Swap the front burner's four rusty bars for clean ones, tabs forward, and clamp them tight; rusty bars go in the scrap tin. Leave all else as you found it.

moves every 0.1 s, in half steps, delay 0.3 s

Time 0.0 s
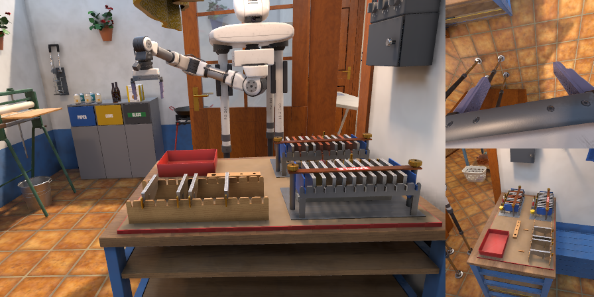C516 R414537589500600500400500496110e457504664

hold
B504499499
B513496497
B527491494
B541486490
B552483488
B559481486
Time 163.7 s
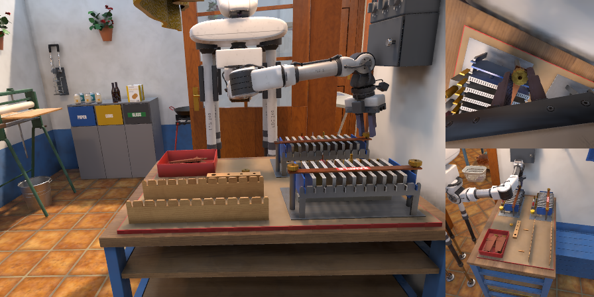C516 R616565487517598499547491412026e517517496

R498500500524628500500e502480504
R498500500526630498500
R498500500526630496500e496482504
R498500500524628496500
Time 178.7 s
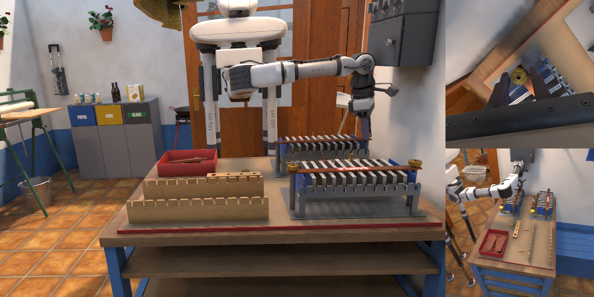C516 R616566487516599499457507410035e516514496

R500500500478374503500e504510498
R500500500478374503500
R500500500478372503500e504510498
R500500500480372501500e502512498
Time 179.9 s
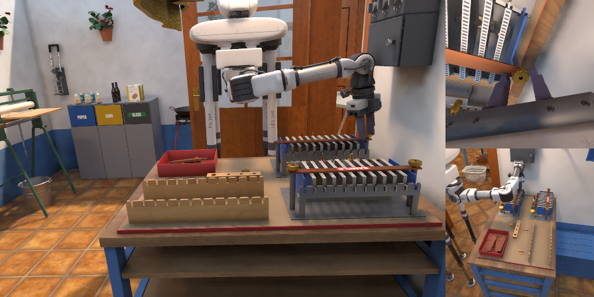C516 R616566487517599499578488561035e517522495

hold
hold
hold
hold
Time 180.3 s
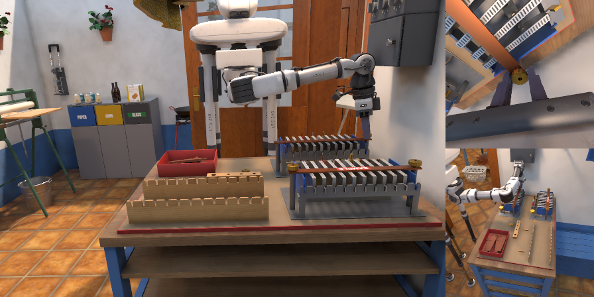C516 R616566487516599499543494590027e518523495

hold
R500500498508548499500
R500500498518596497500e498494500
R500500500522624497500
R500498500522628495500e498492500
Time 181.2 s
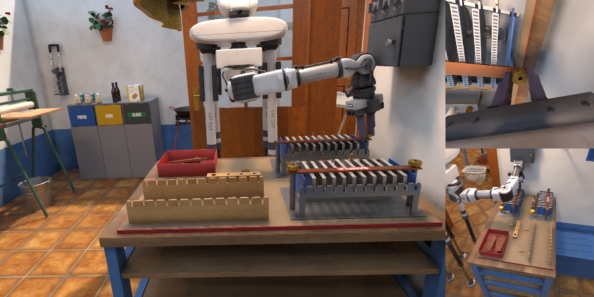C516 R616566487515599498596485525026e518521495

R498500500522628497500e492488501
R498500500522628497500
R498500500522628497500e496486502
R498500500520626499500
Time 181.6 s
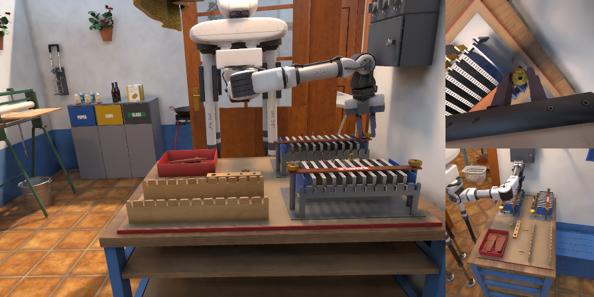C516 R616566487516599499579486441026e517519495

R498500500520626499500e498480504
R498498500522626499500
R498498500524628498500e496482504
R498500500524628498500
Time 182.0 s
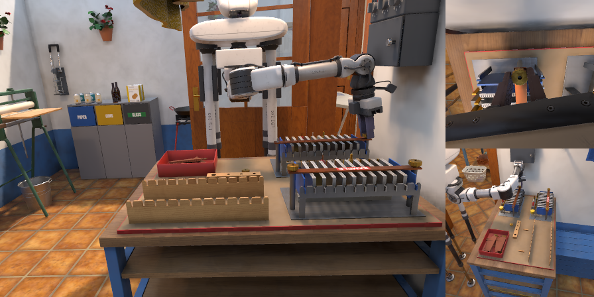C516 R616566487517599499504498400025e517517496

R498500500524628498500e500486502
R500500500526626496500e496482504
R500500500524626496500
R500500500522628495500
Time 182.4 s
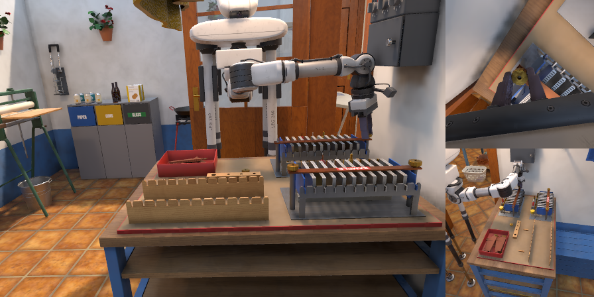C516 R616566487516599497426510434026e517513497

R498500500522628495500e496484504
R498500500522628495500
R498500500522628495500e496474508
R500500500520620497510
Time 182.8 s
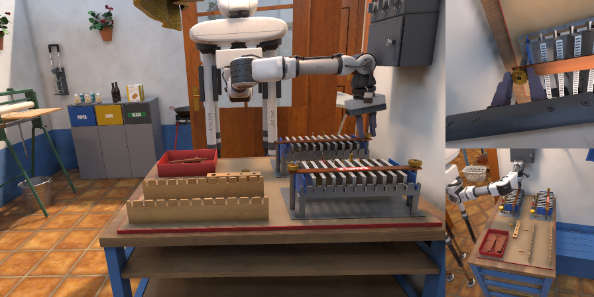C516 R616566487515599499403515517026e517509497

R500500500512578499509
R500500500504532498500
hold
hold
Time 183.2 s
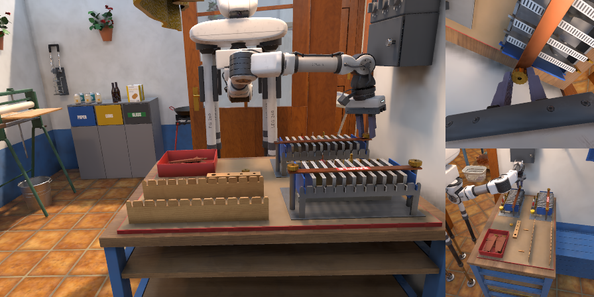C516 R616566487516599500448509585026e517505499

hold
R500500500498492500500
R500500500492452501500e500506498
R500500500484406501500
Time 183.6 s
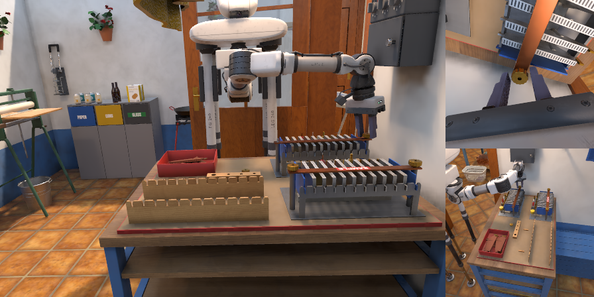C516 R616566487517599499453509588035e516504499

R500500500480380501500e498520494
R500500500480374503500
R498502498478374503500e500522494
R502502500478372501500
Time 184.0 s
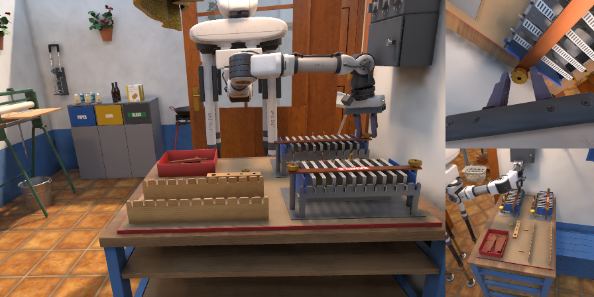C516 R616566487517599499422514561035e516506498

R500500498478372501500e498518496
R500502498478372503500
R500502498478374503500e504518496
R500500502480374501500e502518496
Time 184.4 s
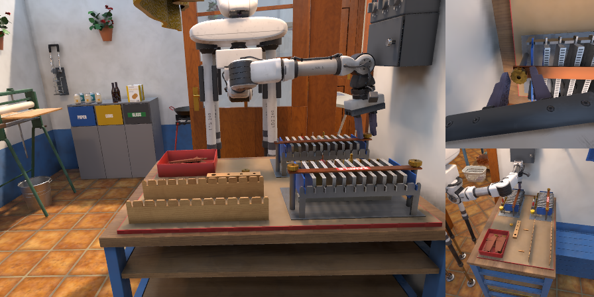C516 R616566487517599499404516476035e516511497

R500500500480374501500
R500500500478374501500e498512498
R500500500478372503500
R500500500478372503500e502510498
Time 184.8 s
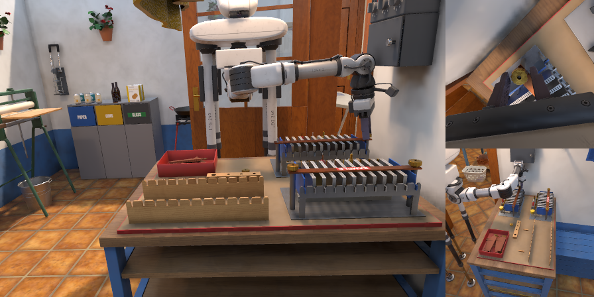C516 R616566487517599500458507410035e517515496

R500500500480374503500
R500500500480374501500e502512498
R500500500480374501500
R500500500478374501500e498506500
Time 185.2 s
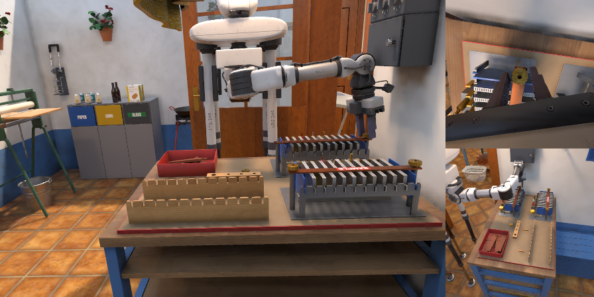C516 R616566487517599499543492410035e517518496

R500502500478374501500
R500502498478372503500e500506500
R500502498478372503500
R500502498478372501500e502510498
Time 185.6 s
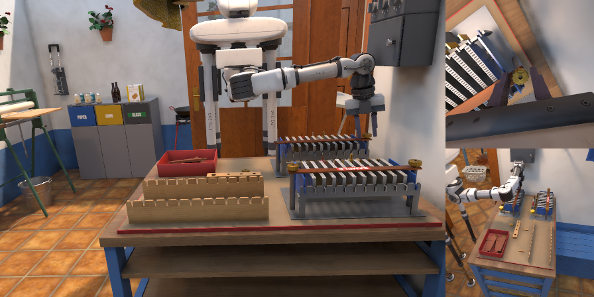C516 R616566487517599499596483477035e517520495

R500502500480374501500
R500500500480382501465e498502500
R500500500486422501500
R500498500494466500500
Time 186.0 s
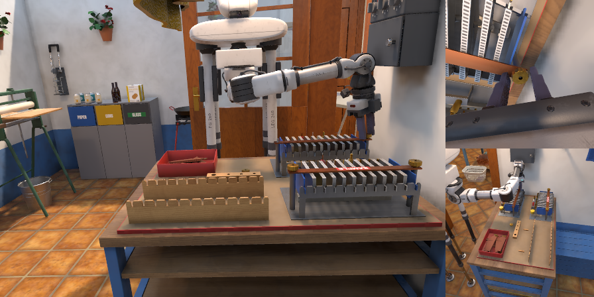C516 R616566487516599499578487561035e517522495

hold
hold
hold
hold
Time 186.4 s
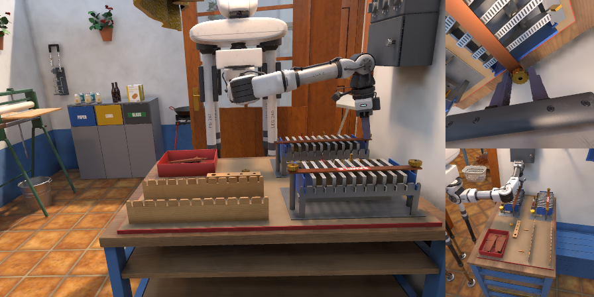C516 R616566487517599499543494590027e517523495

hold
R500500500508548499500
R500500500516594499500e500496500
R500500500522618497500
R500500500524618496500e498496500
R500500500522620495500
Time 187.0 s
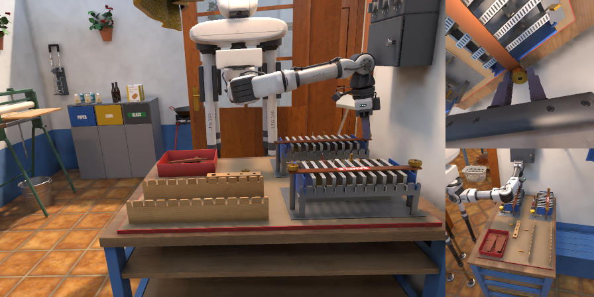C516 R616566487516599498551493586025e517523495

R500500498522622495500e492490501
R500500498520622495500
R498500498520620495500e492488501
R498500498520620497500
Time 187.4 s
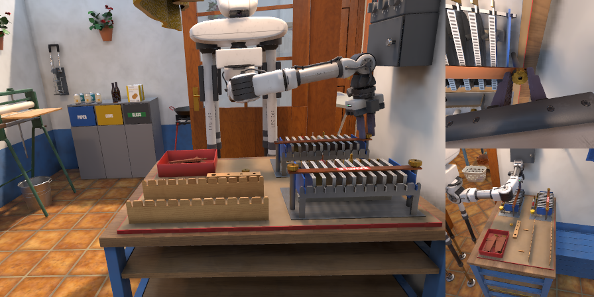C516 R616566487515599499597485519026e518521495

R498500498520620497500
R498500500520620497500e496488502
R498500500520620499500
R498500500520620499500e500484502
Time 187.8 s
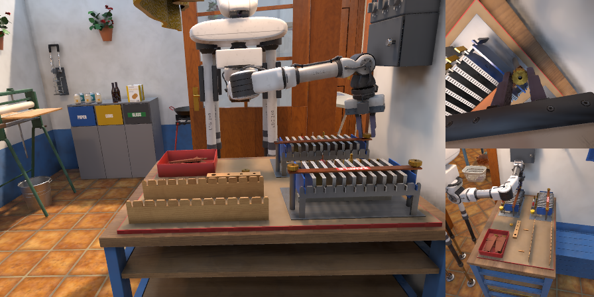C516 R616566487516599499578487439026e517519495

R498500500518620499500
R498500500520620499500e496480504
R498500500522620497500
R498498500524622498500e498482504
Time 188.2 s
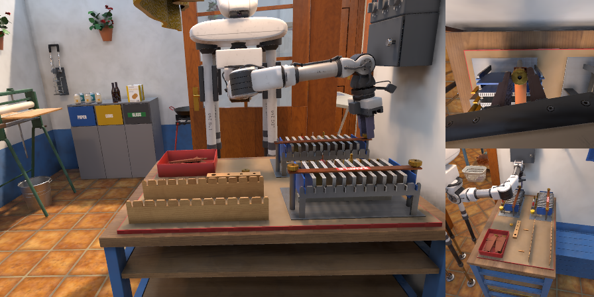C516 R616566487517599499507498400025e517517496

R500498500524622496500
R500498500524622496500e500488502
R500498500522622495500
R500500500522624495500e496484504
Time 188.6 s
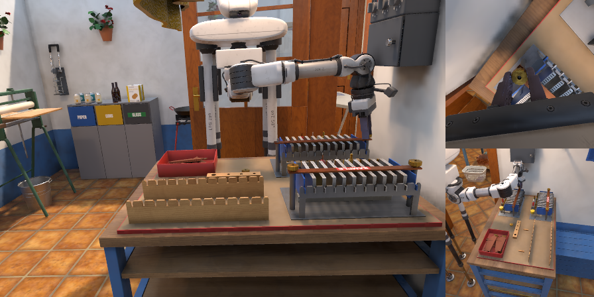C516 R616566487516599497432509428025e517513496

R500500500522624495500e494478506
R498500500522624495500
R500500500520616497500e496480506
R500500500512576499500
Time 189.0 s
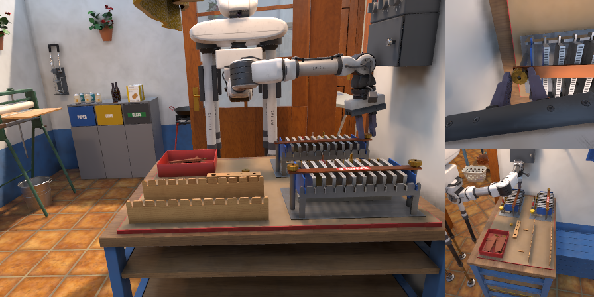C516 R616566487516599499401516502028e517510497

R500500500504534498500
hold
R500500500500504498500
hold
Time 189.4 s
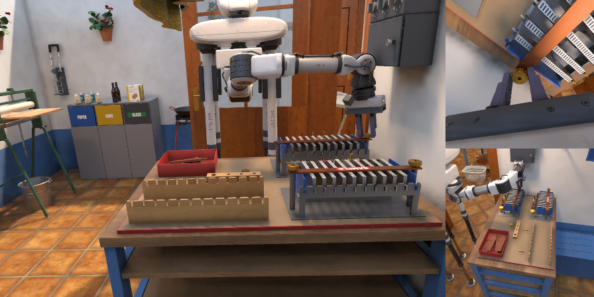C516 R616566487516599499428512569027e517506498

R500500500502516498500
R500500500506542498500
R500500500508550499500
hold
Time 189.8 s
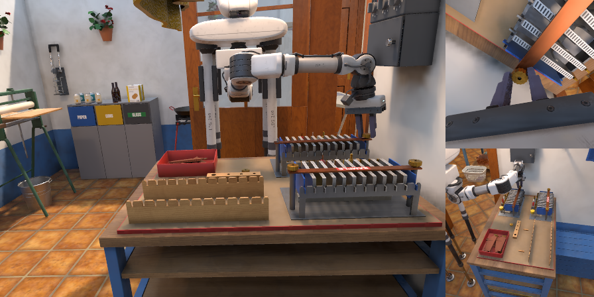C516 R616566487516599499431512571027e517506498

R500500500500510498500
hold
hold
R500500500502524498500e498486504
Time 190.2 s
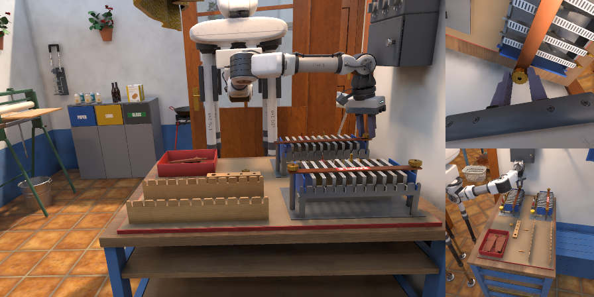C516 R616566487516599500450508586027e517505498

R500500500506546498500
R500500500504538498500
R500500500500516498500
hold
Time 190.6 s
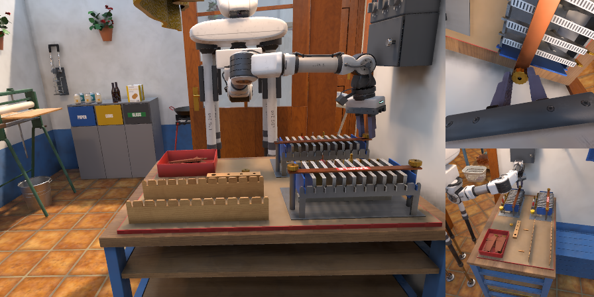C516 R616566487516599500455507589027e517505499

hold
R500500500498500498517
hold
hold
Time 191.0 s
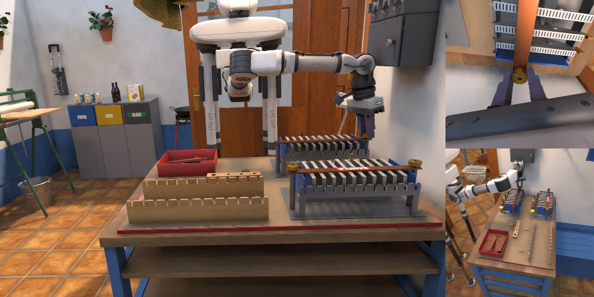C516 R616566487516599500471505595025e517503499

hold
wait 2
R500494500500498500500
R490472501498488502500
R472450500494470502500
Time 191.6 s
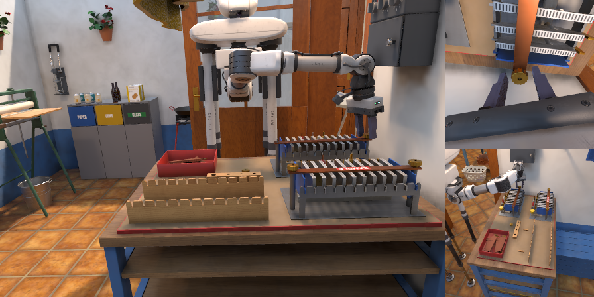C516 R616566487517599499471506595042e516503499

R442454500490438503500e449488507
R418472501486408505500e427498507
R404490502486392507500e417512507
R402498502486388507500e415524507
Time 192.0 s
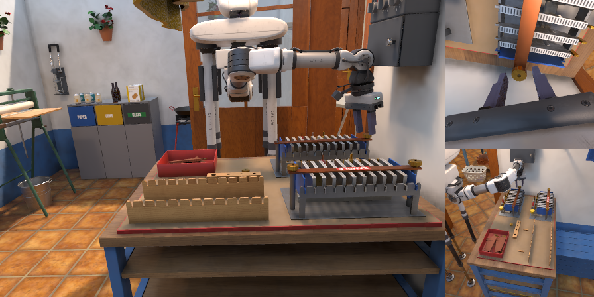C516 R614561487516599499462507592042e514502499

R402502502488388507500e415526511
R404502502488388505500e417528515
R402500502488388505500e419530519
R402500502488388507500e421534521
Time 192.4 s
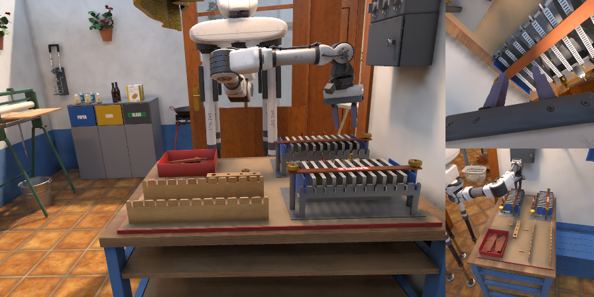C516 R596557487513599499412512546042e499503501

R402502502490388507500e422536525
R404502502492388507500e424536529
R402502502492388507500e428536534
R402500502492386507500e432536536
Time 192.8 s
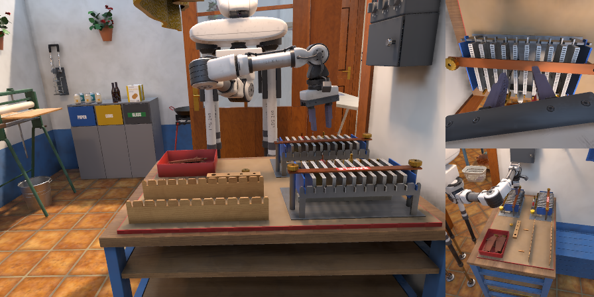C516 R576557488511599499405510470042e482509505

R402500502494386508500e435528540
R404500502496388508500e431504552
R404502502496388506500e432486562
R402500502496386506500e436482566
